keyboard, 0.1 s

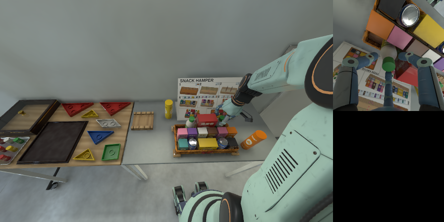R 321 524 365, -5 100 7, -100 -5 -2, 54, tips 0 -35 147, 30 17 147, -30 18 146. Base. Camera 1490, 0 78 63, 100 0 0

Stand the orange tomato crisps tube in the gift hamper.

> z7
